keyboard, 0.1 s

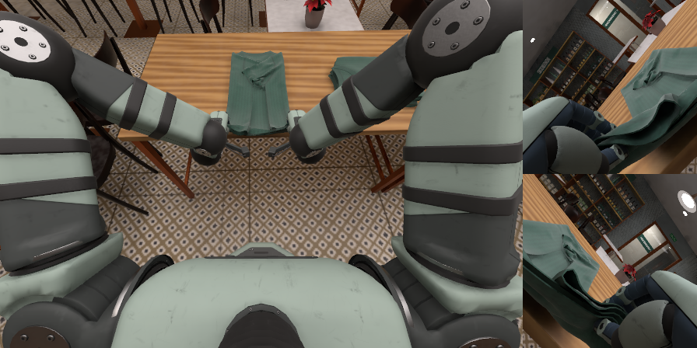R 93 474 407, -1 90 43, -4 -43 90, 0, tips 13 38 101, 18 49 105, 4 47 105, -10 42 103. L -113 471 401, -1 90 43, 2 43 -90, 0, tips 14 -37 102, 19 -49 106, 3 -49 105, -11 -44 102. Base. Head 0 63. Camera 1399, 0 89 45, 100 0 0

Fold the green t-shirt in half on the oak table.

R> r7 s5 k1 L> r7 s5 k1
